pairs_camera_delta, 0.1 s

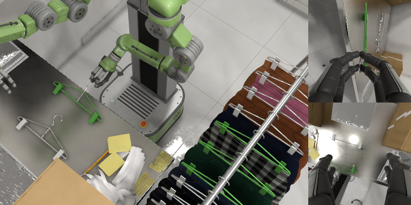R -654 -78 1770, 3 58 81, -93 -29 24, 126, tips 18 -74 147, 18 74 147, -18 74 147, -18 -74 147. L -290 -98 2104, -61 75 26, -42 -3 -91, 0, tips 18 6 147, 18 -7 147, -18 -3 145, -18 3 145. Camera 1905, 1 -45 -89

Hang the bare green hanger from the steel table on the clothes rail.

R: position x=+0 y=+0 z=+0 rotation rx=+0.0 ry=+0.0 rz=+0.0 | L: position x=+4 y=-27 z=-42 rotation rx=-0.7 ry=+0.9 rz=+0.1 thumb thumb_x=+0 thumb_y=-3 thumb_z=-1 index index_x=+0 index_y=+5 index_z=-2 middle middle_x=+0 middle_y=-2 middle_z=+0 ring ring_x=+0 ring_y=+2 ring_z=+0
